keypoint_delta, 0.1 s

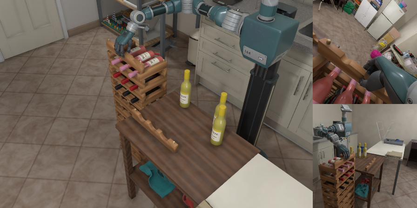R -189 903 1439, -7 100 -4, -70 -8 -71, 17, tips 17 32 125, 23 65 125, 4 63 124, -12 70 122, -28 72 109. Base. Camera 1146, -1 67 74, 100 1 0

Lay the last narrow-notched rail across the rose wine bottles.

R500505501490499490511501511t501521493i499490497m501491496r500501500l500501500 B500500500
